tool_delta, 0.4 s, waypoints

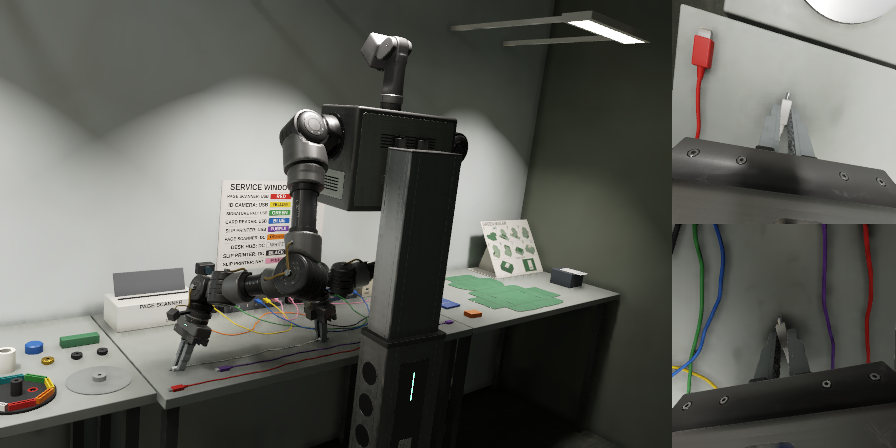R 21 662 1685, 15 98 12, 62 0 -79, 11. L -347 661 1395, -24 95 -20, -64 0 77, 11. Base. Camera 1436, 2 17 98, 99 -10 0

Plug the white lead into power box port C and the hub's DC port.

R503496483500500499489 L496504480500500500489
